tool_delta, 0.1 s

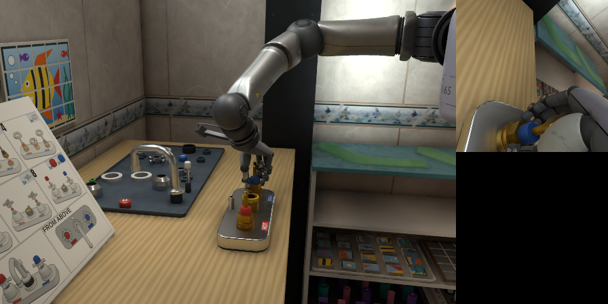R 61 340 885, 0 100 0, 67 0 74, 28, tips 14 19 105, 20 61 106, 5 59 105, -8 35 48. Base. Camera 396, 0 29 96, 100 -1 0

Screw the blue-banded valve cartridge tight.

R498500500500500424515t498491500i500506500m500507501r500499504 B500500500
